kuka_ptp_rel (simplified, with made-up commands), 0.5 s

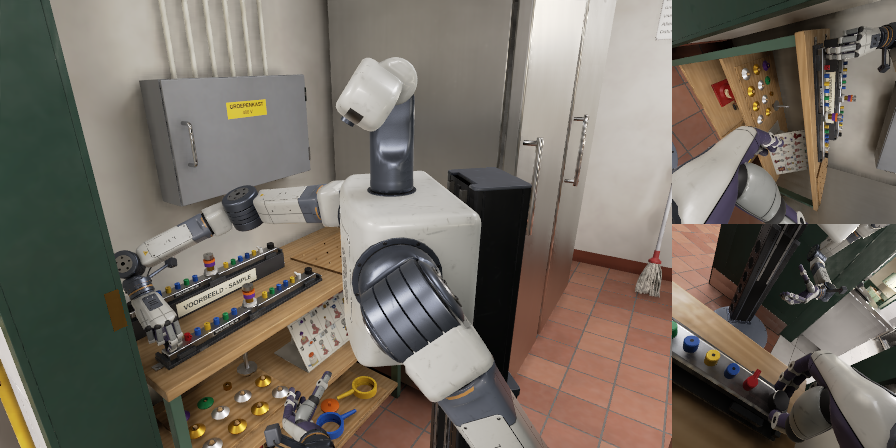R joints 82 32 -105 53 -51 89 58, 569 -241 50, 0 0 -100, -73 69 0, 22, tips 15 27 125, 24 65 125, 6 64 125, -10 40 66, -21 39 59. L joints -36 8 -15 122 77 -64 45, 215 -46 53, -29 -92 26, -64 38 66, 96, tips 15 12 123, 21 -106 124, 4 -106 125, -13 -107 122, -28 -104 102. Torso joints 693. Base. Camera 177 641 662, -5 -94 -34, -100 7 -4

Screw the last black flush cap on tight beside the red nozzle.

R: PTP_REL {A1 3.15, A2 17.06, A3 -4.17, A4 25.32, A5 0.46, A6 -38.34, A7 46.50}
R: GRIP(4.2)
R: SET_thumb({thumb_x 2.0, thumb_y 13.5, thumb_z -3.7})
R: SET_index({index_x -1.3, index_y -6.7, index_z -2.0})
R: SET_middle({middle_x 0.1, middle_y -3.6, middle_z -2.2})
R: SET_ring({ring_x 0.1, ring_y -0.1, ring_z -5.3})
R: SET_little({little_x 1.4, little_y 0.0, little_z -3.1})
L: PTP_REL {A1 -0.01, A2 0.04, A3 0.05, A4 0.07, A5 0.06, A6 -0.03, A7 0.04}
